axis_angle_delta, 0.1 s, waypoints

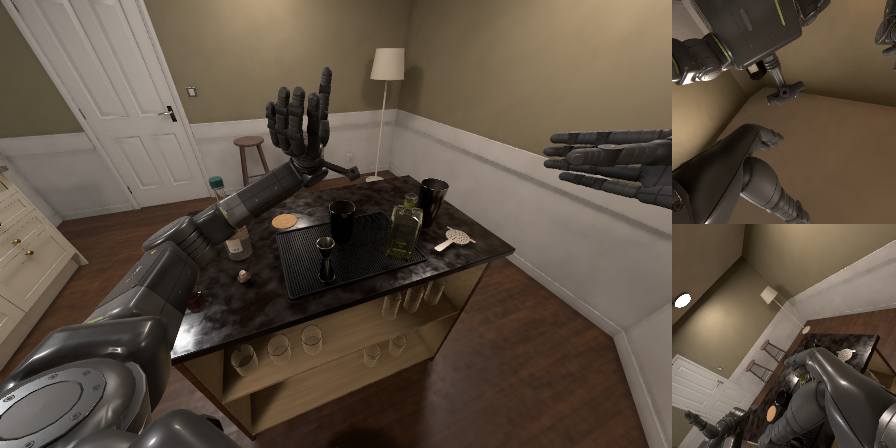R 421 -96 452, 13 98 -14, 98 -15 -13, 96, tips 15 -12 123, 21 106 124, 4 106 125, -13 107 122, -28 104 102. L 372 205 505, -7 -26 96, 95 28 15, 96, tips 15 12 123, 21 -106 124, 4 -106 125, -13 -107 122, -28 -104 102. Camera 71 38 539, 72 34 -60, 43 -90 0

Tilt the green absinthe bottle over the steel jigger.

right position: 0.0 0.0 0.0; rotation: 0.53 -0.82 0.19 0.1
left position: 2.0 -3.3 -0.3; rotation: -0.47 0.35 -0.81 22.7; thumb: 0.0 0.0 0.0; index: 0.0 0.0 0.0; middle: 0.0 0.0 0.0
